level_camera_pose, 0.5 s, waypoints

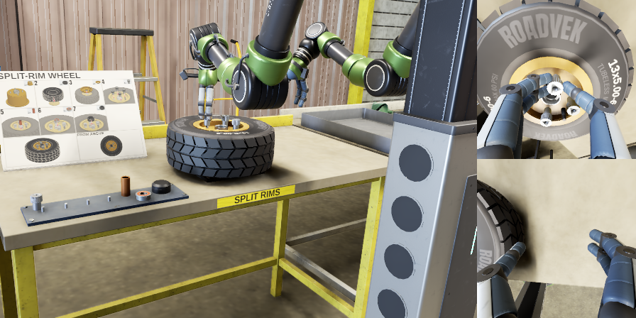R 179 249 1528, -15 98 16, 74 0 67, 99, tips 0 -58 146, 12 58 147, -12 57 147. L -82 269 1366, -1 100 0, 9 1 100, 15, tips 0 17 145, 12 -15 146, -12 -17 147. Base. Camera 436, 1 29 96, 100 -5 0
R545562632485598516574500567099t500500500i500500500m500500500 L479567591499600500509501600015t500500500i500500500m500500500 B500500500

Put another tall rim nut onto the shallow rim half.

R545562632485597517574500567099 L480570591499600500557501582001t500492497i500507498m500507498
